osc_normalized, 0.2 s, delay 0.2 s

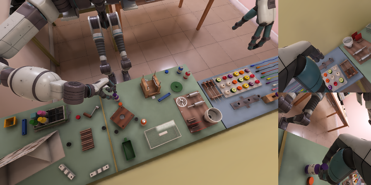R 617 -50 84, 27 44 -86, -85 52 0, 9, tips 22 37 153, 24 77 155, 9 55 81. L 599 659 325, 0 0 -100, -100 0 0, 119, tips 22 14 152, 30 -130 154, 6 -130 154. Base. Camera 957 14 767, -41 12 -91, 27 96 0

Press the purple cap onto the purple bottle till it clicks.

[0.011, 0.013, 0.015, -0.195, 0.109, 0.000, 1.00, 0.000, 0.000, 0.000, 0.000, 0.000, 0.000, 0.000, 0.000, 0.000, 0.000, 0.000, 0.000, 0.000, 0.000, 0.000, -1.00, 0.000, 0.000, 0.000, 0.000, 0.000, 0.000, 0.000, 0.000, 0.000, 0.000, 0.000, 0.000]
